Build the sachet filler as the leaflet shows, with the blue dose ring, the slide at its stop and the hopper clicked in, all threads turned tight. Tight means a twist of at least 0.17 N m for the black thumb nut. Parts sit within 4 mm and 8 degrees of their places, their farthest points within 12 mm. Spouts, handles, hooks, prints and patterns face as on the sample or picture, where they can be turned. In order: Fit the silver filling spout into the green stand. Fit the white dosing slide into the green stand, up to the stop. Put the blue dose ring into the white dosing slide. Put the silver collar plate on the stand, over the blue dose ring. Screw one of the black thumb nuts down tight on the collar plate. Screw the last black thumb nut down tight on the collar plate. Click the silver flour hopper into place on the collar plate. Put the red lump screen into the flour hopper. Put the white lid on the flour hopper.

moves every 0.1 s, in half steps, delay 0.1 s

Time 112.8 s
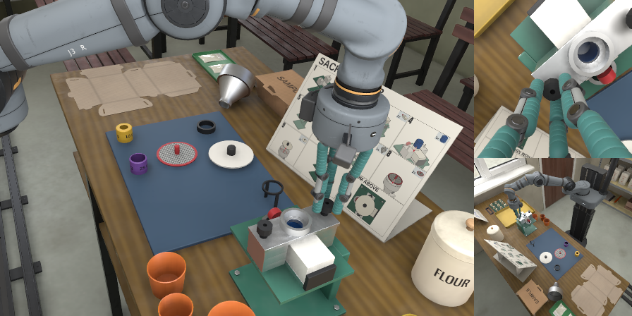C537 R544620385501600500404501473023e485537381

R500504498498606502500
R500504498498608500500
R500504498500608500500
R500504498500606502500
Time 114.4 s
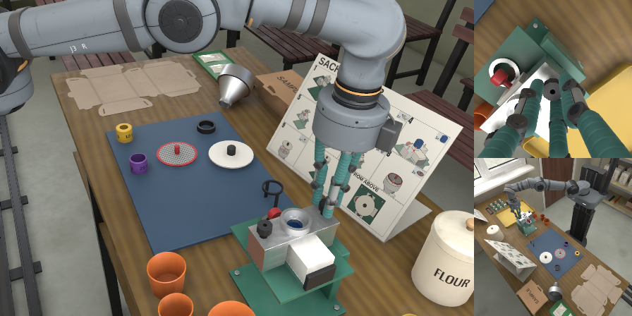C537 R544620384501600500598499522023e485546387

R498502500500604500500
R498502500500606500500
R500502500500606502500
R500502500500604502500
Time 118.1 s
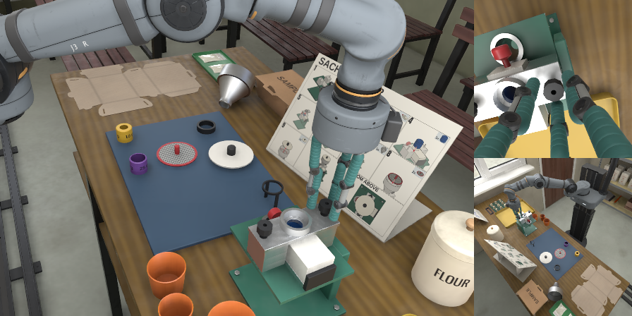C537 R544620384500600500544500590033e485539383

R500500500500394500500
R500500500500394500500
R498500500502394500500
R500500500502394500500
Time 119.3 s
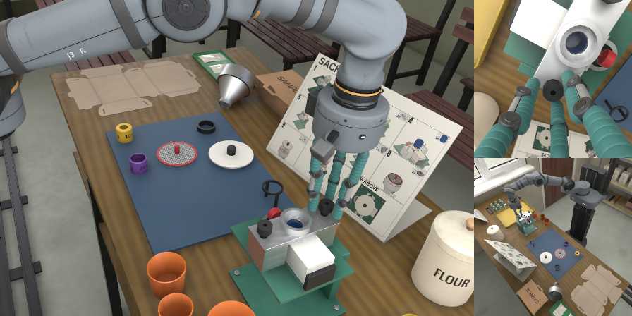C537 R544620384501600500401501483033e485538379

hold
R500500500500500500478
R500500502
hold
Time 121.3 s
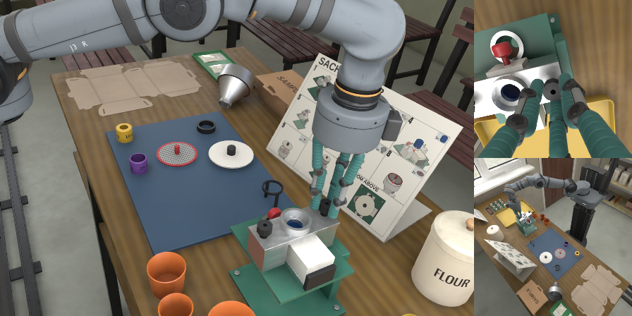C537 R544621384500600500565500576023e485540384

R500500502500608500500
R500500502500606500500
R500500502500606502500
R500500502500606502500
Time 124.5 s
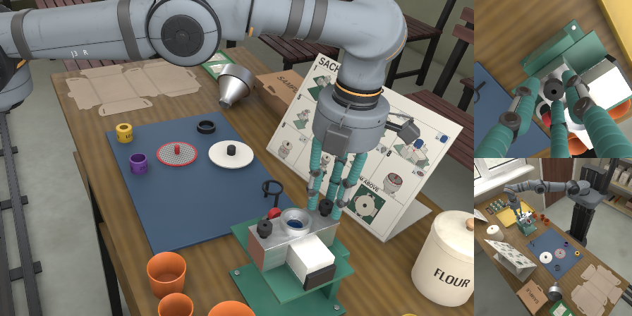C537 R544621385500600500569500428033e485548387

R500500498500394498500
R500500500500394498500
R500498500502394500500
R502500500502394500500
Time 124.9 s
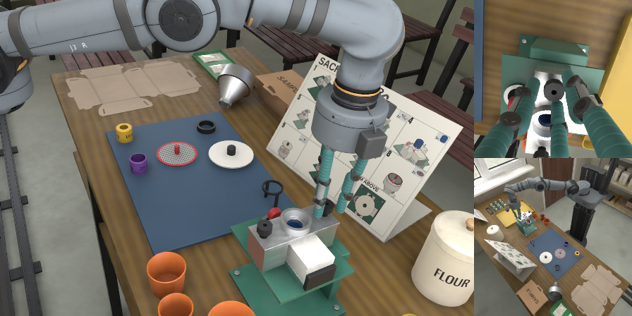C537 R544621385500600500600500501033e485543386

R502500498500394500500
R500500500500394500500
R500498502502394500500
R500498500502394500500
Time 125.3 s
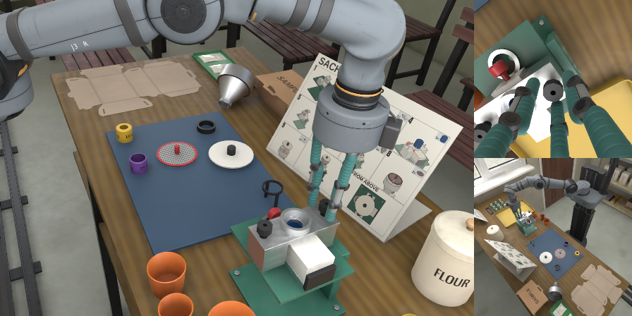C537 R544621385500600500576500565033e485541385

R500500498500394500500
R500500500500394500500
R498500500500394500500
R500500500502394500500
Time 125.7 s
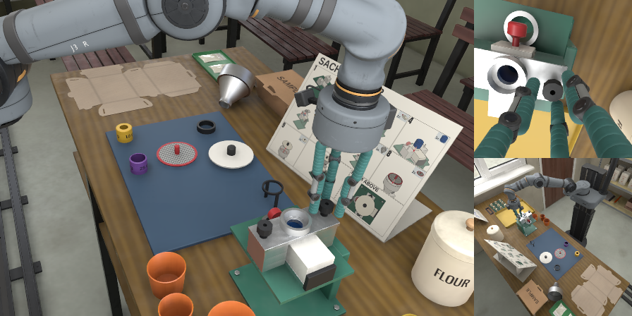C537 R544621385500600500495500600033e485538383

R500500500502394500500
R500500500500394500500
R500500500500394500500
R500500500500394500500
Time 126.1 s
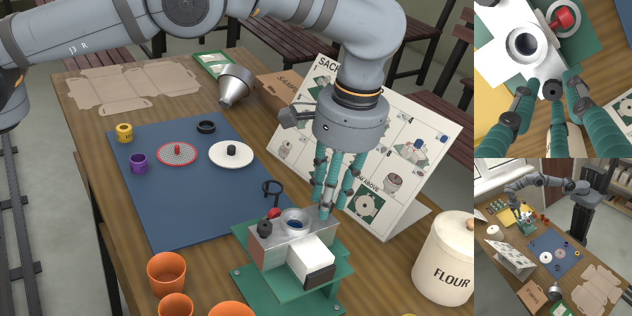C537 R544621385500600500431500572033e486538381

R500500500500394500500
R500500500500394500500
R500500500502402500500
R500500500500438502500
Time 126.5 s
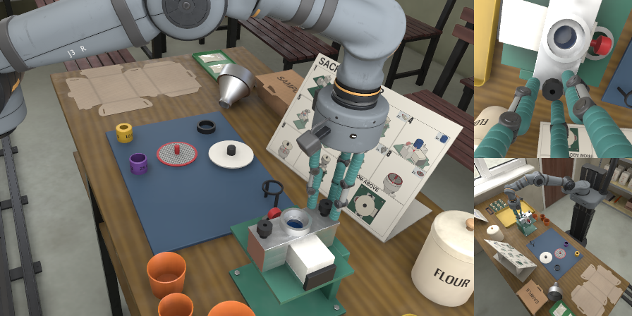C537 R544621385501600500400501501033e486538380

R500500500500478500500
hold
hold
R500500498500502500479
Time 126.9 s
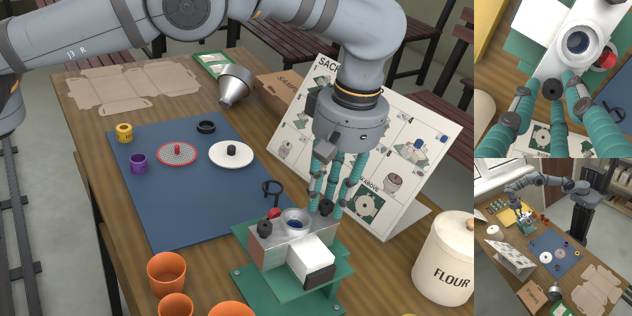C537 R544621385501600500402501482033e486538379

R500500498
hold
hold
hold
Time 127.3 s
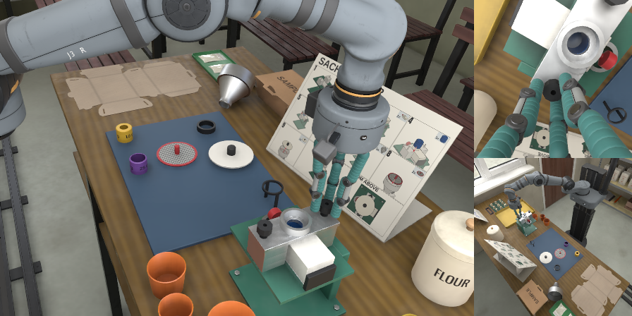C537 R544621384501600500401501483023e486538379

hold
hold
hold
R498498500500506500500
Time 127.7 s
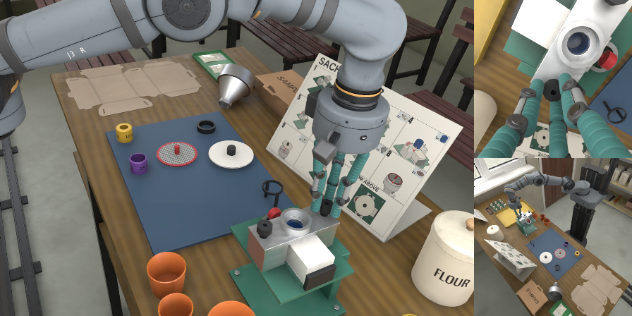C537 R544621384501600500401501483023e486538379

R498498500500544500500
R498498500500586502500
R498498500500604502500
R498498500500606500500
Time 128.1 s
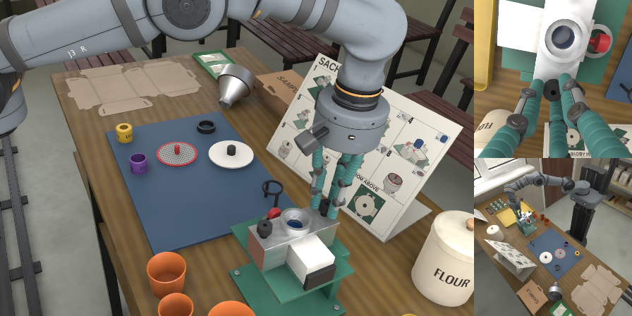C537 R544621384500600500407500536023e486538380

R498498500500606500500
R500498500500606500500
R500498500500606500500
R500498500500606502500
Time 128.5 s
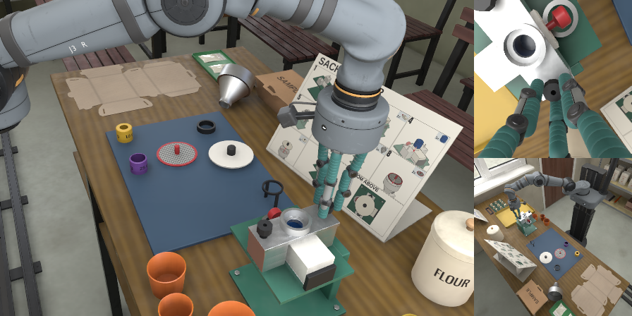C537 R544621384501600500452500588023e485537381

R500500500500606502500
R500500500498606500500
R500500500498606500500
R500500500500606500500e500516514
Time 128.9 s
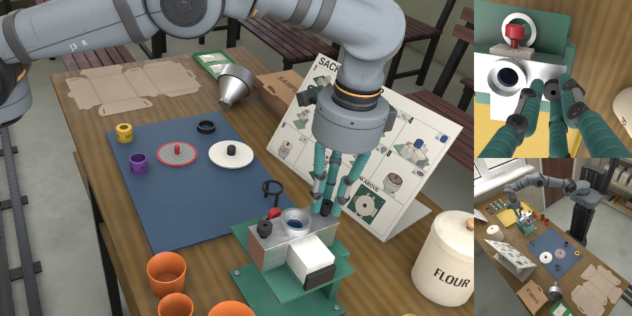C537 R544621385500600500539500592023e485539383

R500500500500606500500
R500500500498608500500
R500500500500606502500
R500500498500606500500
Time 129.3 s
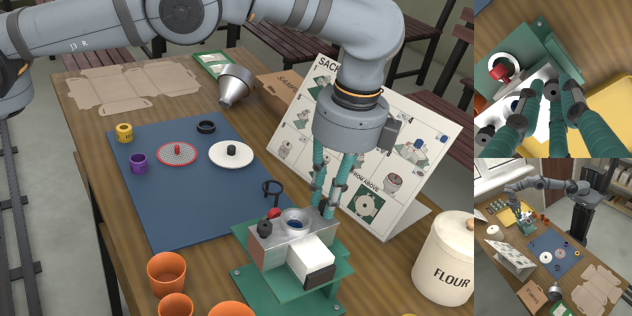C537 R544621385500600500594500535023e485542386

R500500498498606500500
R500500500498606500500
R500500498498606500500
R500500498500606502500
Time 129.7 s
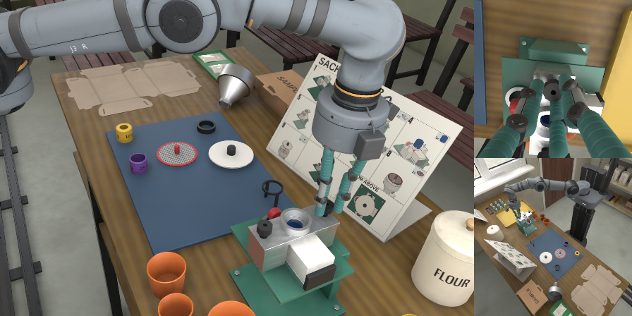C537 R544621385501600500590500456023e485546387

R498500498500606502500
R498500498498608502500
R498500500498608502500
R498500500498606500500e505528506
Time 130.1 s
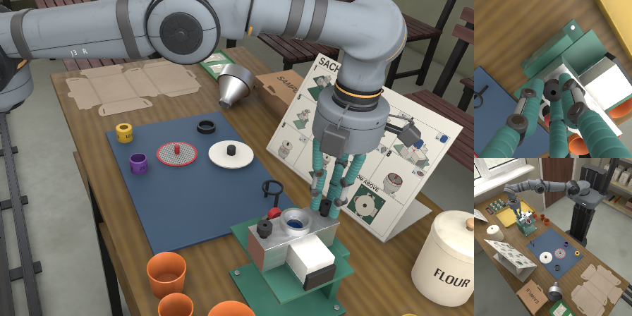C537 R544621385500600500530500405023e485550388

R498500500498606500500
R498500500500598502500
R498500500500560502500
R498500500500522500500
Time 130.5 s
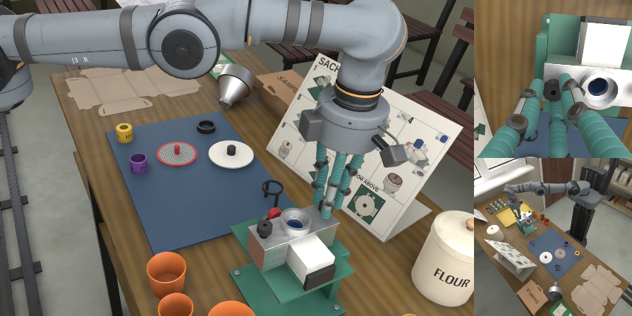C537 R544621384501600500466500406023e485554388

hold
hold
R498500500500502502510
hold
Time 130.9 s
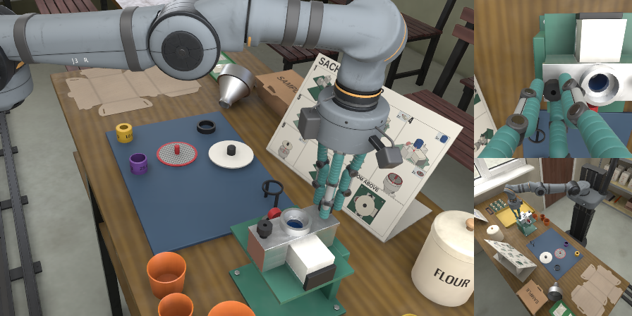C537 R544621384500600500464500407024e485555388

R498500500500500500500
hold
hold
hold
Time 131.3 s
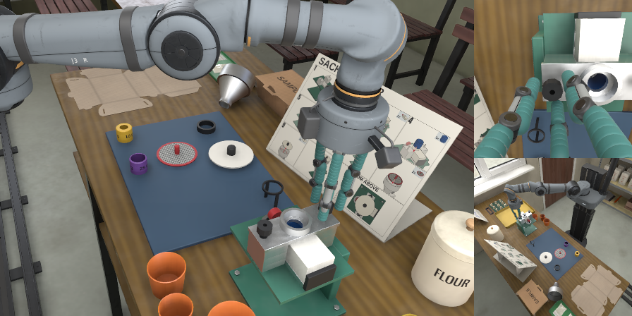C537 R544621385500600500464500407033e485555388

R500500500500494500500
R500500500500468500500
R500500500500440500500
R500500500500426500500
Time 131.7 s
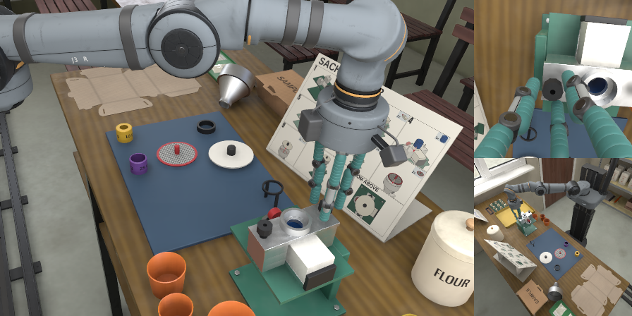C537 R544621385500600500487500401033e485553388

R500498500500424500500
R500498500500424500500
R502498500500428500500
R500500500500456500500
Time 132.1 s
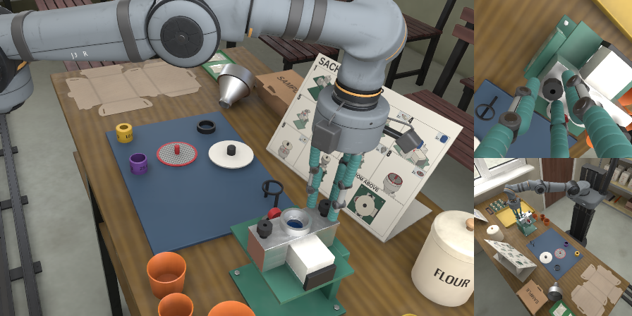C537 R544621385500600500542500409033e485549387

hold
hold
R500500500500500500500
hold
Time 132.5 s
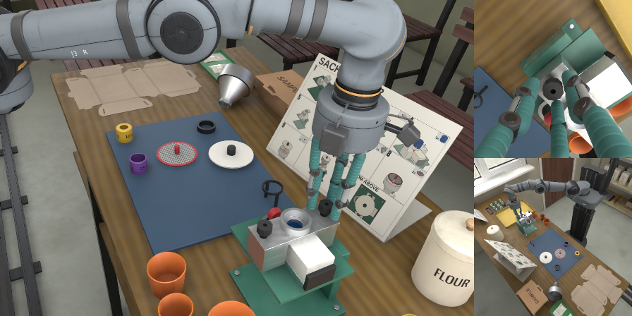C537 R544621385500600500548500412033e485549387

R500500500500500500478
R500500500
hold
hold
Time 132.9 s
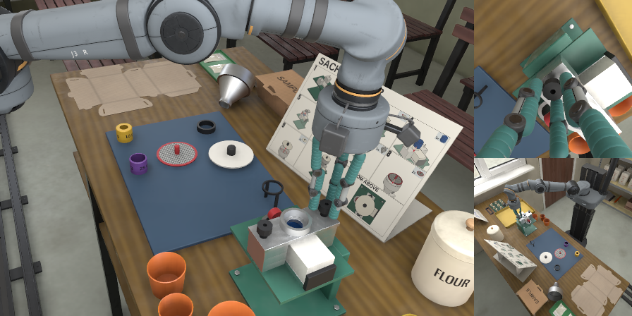C537 R544621385500600500548500412025e485549387

hold
hold
hold
hold
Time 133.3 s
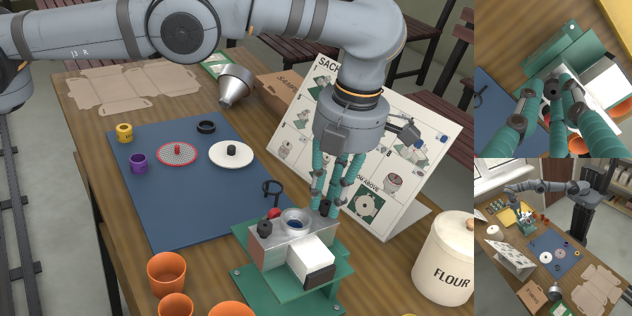C537 R544621385500600500549500413023e485549387

R500500498500506500500
R500500498500534500500
R500500498500564500500e500520502
R500500498500576500500
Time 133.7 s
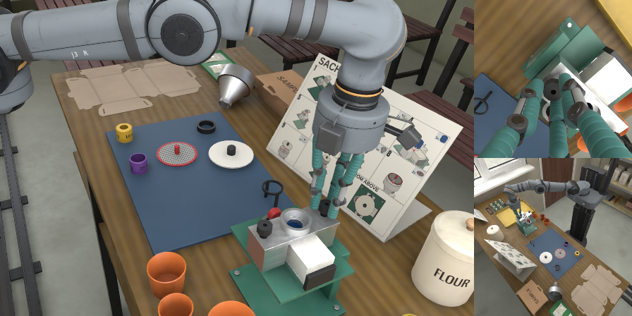C537 R544621385500600500534500406023e485549387

R500500498500578500500
R500500498500580500500
R498500498500576500500
R498500500500550500500
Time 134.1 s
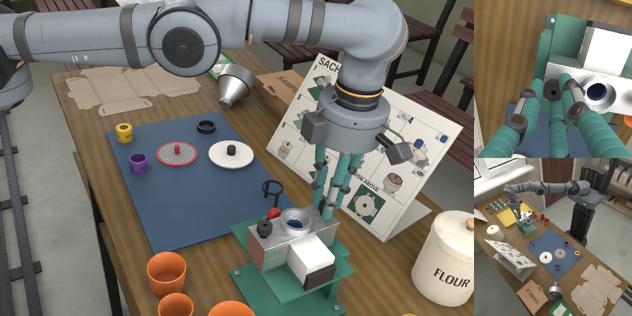C537 R544621384500600500478500402023e485553388

hold
hold
hold
hold
hold
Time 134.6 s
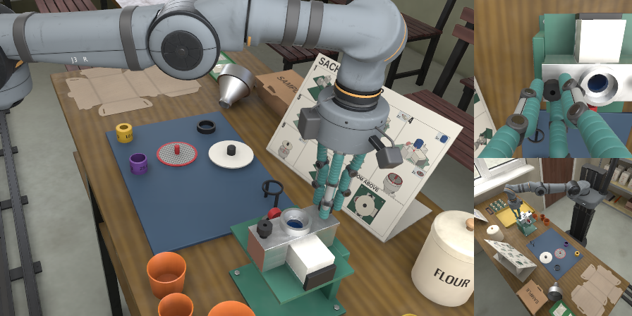C537 R544621384500600500464500407023e485554388

hold
R500500502
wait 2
R500498502500502500540
R500498502500502500540
R500496502500502500540
R500492502500502500540
R500476502500502500540
R499460506500496500540
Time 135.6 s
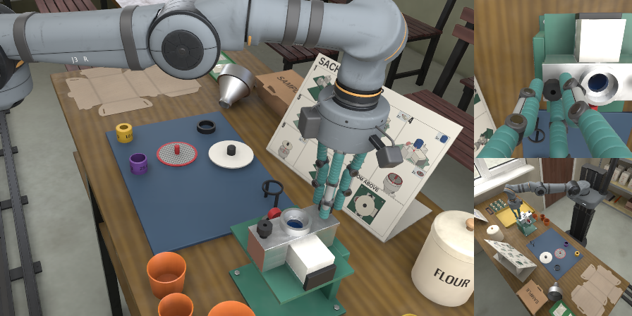C537 R544619385501600500464500407030e485553388

R496456523504468500540
R497460545506436497536
R499474563507414493500
R498490571507404491500
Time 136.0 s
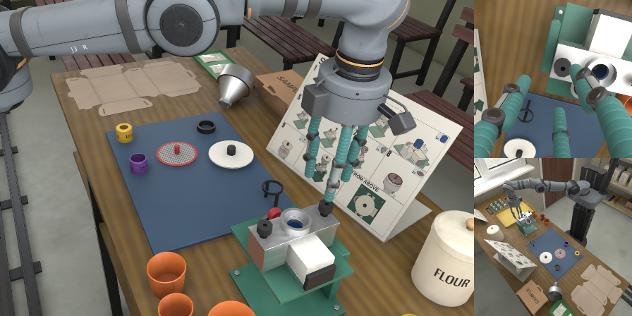C537 R544610393502600504506504400064e484545391

R496500571507400489500
R495506569507400487500e484492534
R497508569506400485500
R498512571504400483500
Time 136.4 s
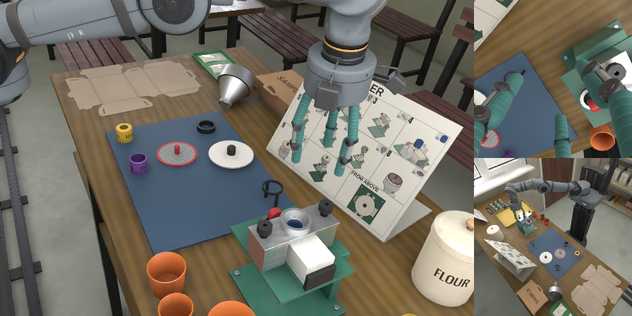C537 R543611409505599512573504432074e480543398

R498514571504402481500
R496514571504402479500
R495514569502402478500
R495514569501402476500e483502532
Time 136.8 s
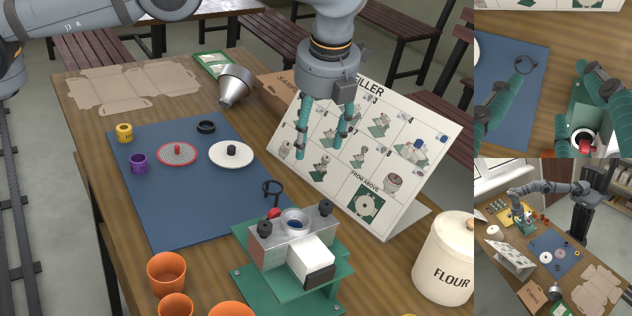C537 R542614425509598519600491501074e477541406

R497516569501402474500
R498518571501402472500
R498518571499404470500
R497518569499404468500
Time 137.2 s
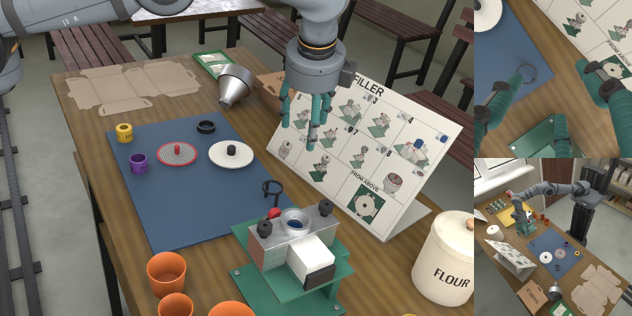C537 R541618440512596526569473567074e474542412

R495518569498404466500
R496518571496406466500
R496520571496406464500e491518529
R498522571496406462500e489518527
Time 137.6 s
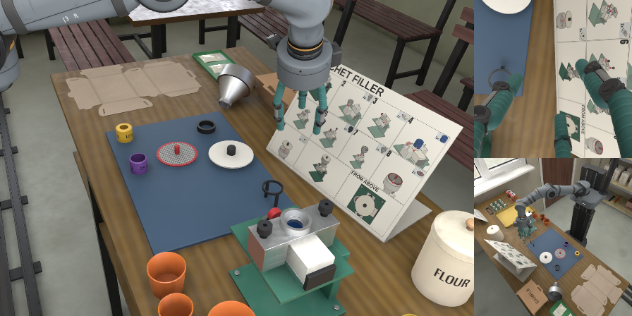C537 R540623456515593533499467594074e473544419

R497522569495408458500e491520529
R497522569493410458500
R497526567493412456500
R497530565493418458500
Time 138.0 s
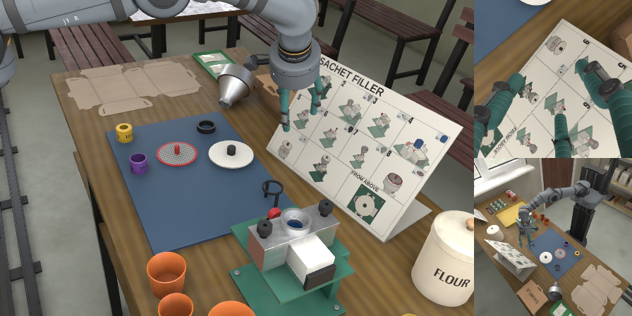C537 R540628471518590540431483570074e471549425

R497530551494436466500
R498528536495454476500
R500522518498474486500
R500514504
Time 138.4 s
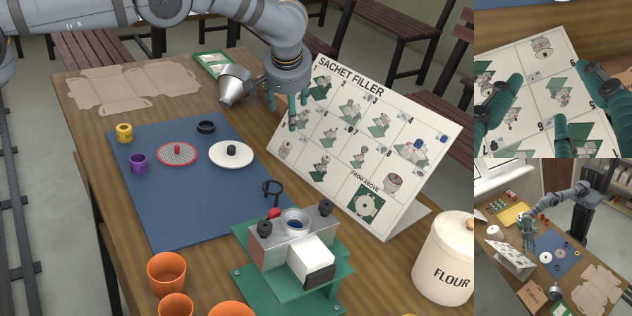C537 R539634479520588544408501540074e471554428

R500506500
hold
R500500500
hold
hold
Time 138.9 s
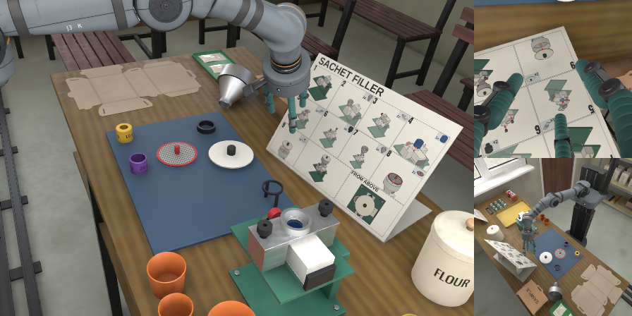C537 R539635479520587544408501540074e471554428

hold
R500500498
hold
R500500498
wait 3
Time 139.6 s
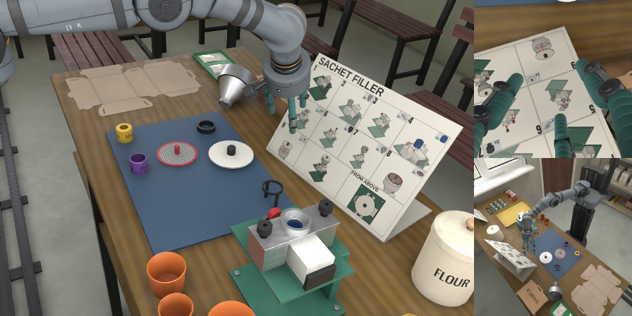C537 R539635479520587544408501540074e471554428

B500503500
B500510500
B501521500
B502532501
B503542501
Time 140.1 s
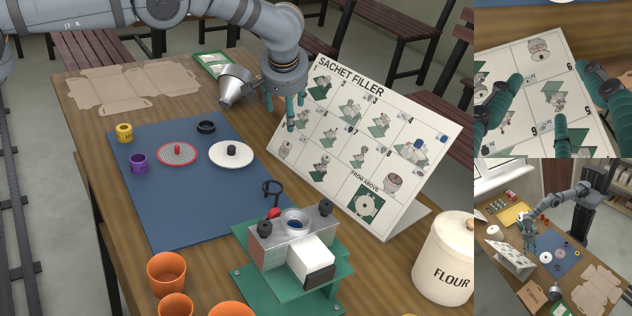C537 R537635484520587545408500540074e467554435

B504550501
B504556501
B504561501
B504564501
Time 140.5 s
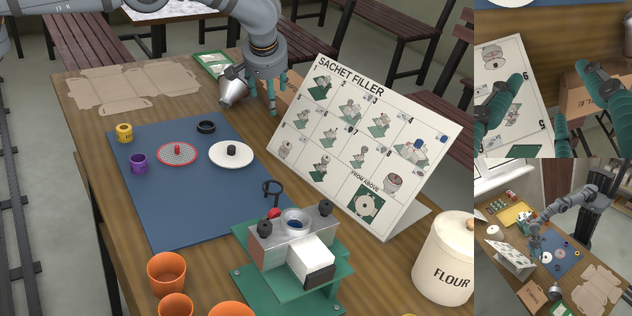C537 R526635505520587544408501539074e456554458

B505566501
B505565501
B504563501
B504559501
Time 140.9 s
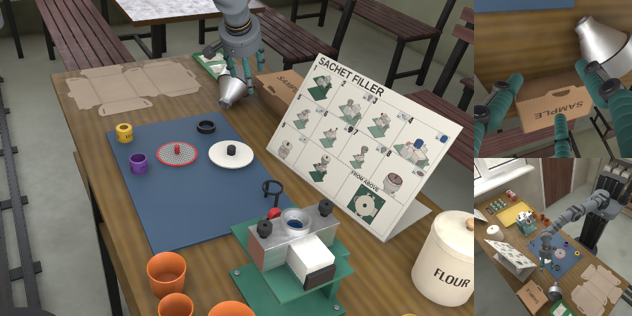C537 R512635532520588544408501539074e442554484

B504553501
B504545501
B503536501
B502527501
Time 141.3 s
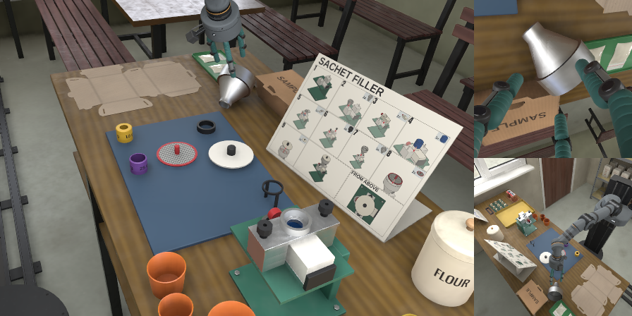C537 R502635553520588544408501539074e433554502

B501516500
B500506500
hold
hold
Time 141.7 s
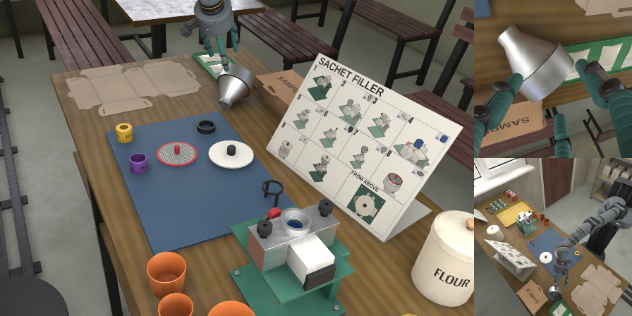C537 R499635558520588544408501539074e431554506

hold
hold
hold
hold
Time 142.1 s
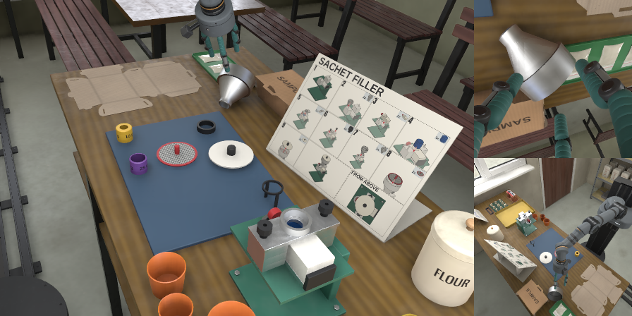C537 R499635558519587544408501539074e431554506

hold
R505512506500502500496
R507524513498504502500
R512536517498504502500
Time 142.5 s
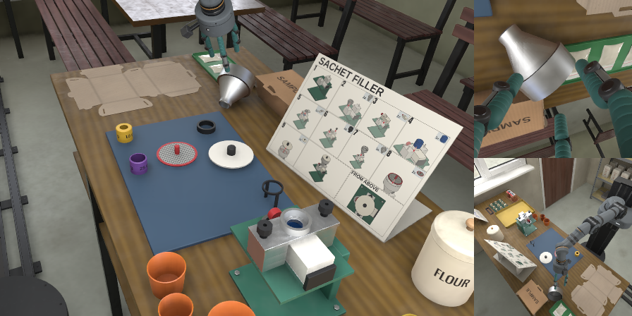C537 R499636558520588544408501539072e431555506

R516540516498504500500
R512532515
R505522511
R503516508
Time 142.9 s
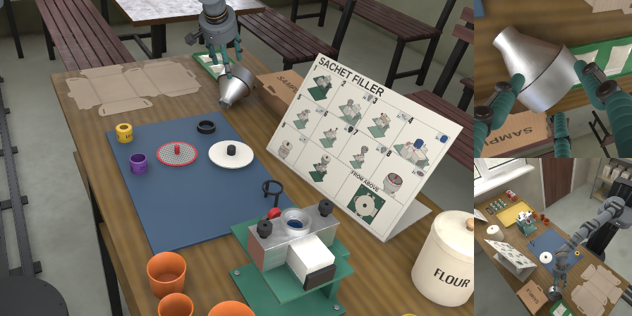C537 R502644562520589542409500542070e435565507

R503512506
hold
R502502502
hold
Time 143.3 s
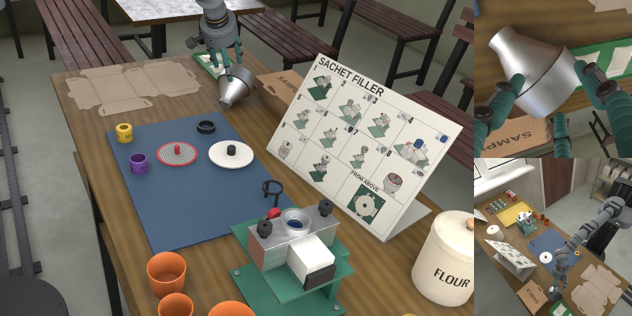C537 R502646563520588542409501542070e435567507

hold
R502500500498500502469
R500502502
hold
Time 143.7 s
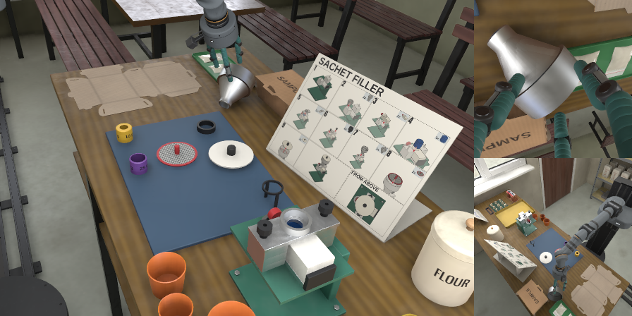C537 R502646563519589542409500542069e436569507

hold
hold
hold
R502504500500500500500
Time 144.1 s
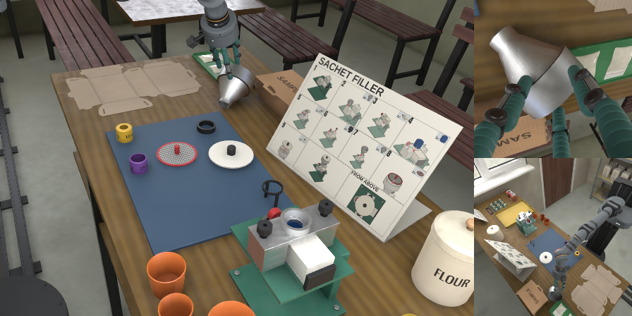C537 R502646563519589541409500542051e436569507

R502502500
R500494500
R496486498
R496482498
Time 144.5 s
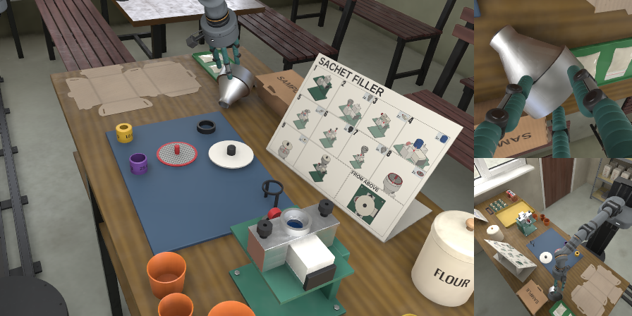C537 R502645563519589542409500542050e436567507

R494484499
hold
hold
hold
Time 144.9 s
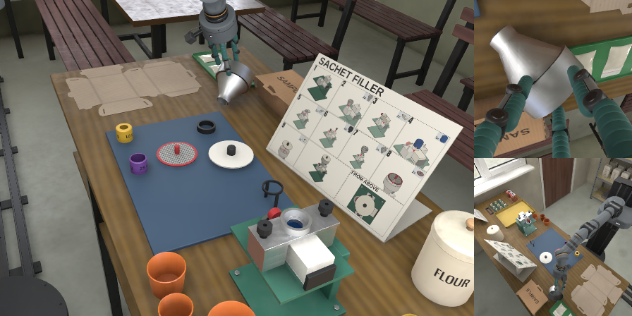C537 R501643563519589541409500542050e435564508

R500498500
hold
hold
hold
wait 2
